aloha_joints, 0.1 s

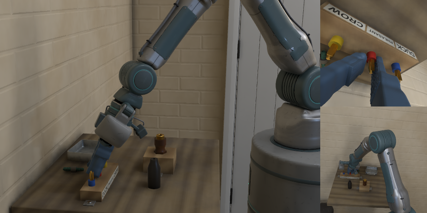R joints -50 32 108 1 12 15, 439 486 43, 30 35 -89, -59 80 12, 14. Torso joints 126. Camera -118 1258 449, 43 -87 -25, -90 -44 0
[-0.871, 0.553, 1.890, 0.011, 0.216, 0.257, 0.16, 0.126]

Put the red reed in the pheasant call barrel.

[-0.872, 0.532, 1.884, 0.000, 0.244, 0.267, 0.10, 0.126]
